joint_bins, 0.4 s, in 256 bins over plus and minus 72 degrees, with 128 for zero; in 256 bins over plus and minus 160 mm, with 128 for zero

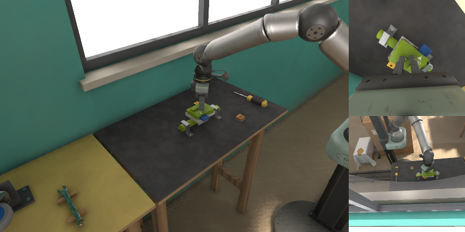R joints 45 46 -24 78 20 60 156, 351 -529 948, 0 0 -100, 75 66 0, 17. Torso joints 528. Camera 975 65 1513, -51 -64 -58, -77 64 -3

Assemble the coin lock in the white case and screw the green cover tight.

128 128 128 128 128 128 128 31 128
